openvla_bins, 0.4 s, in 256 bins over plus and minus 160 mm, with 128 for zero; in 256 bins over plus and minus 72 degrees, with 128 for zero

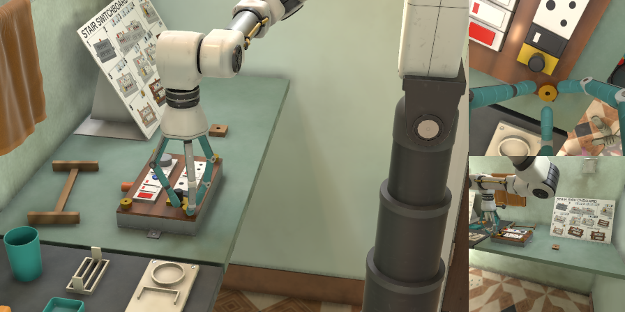R -87 89 1297, 1 90 44, 96 11 -26, 30, tips 0 -21 199, 18 11 199, -19 11 200. Base. Camera 779, -1 -87 -49

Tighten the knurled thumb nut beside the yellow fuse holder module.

128 131 130 142 61 92 35 128 130 128 125 127 128 131 126 128 128 128 128
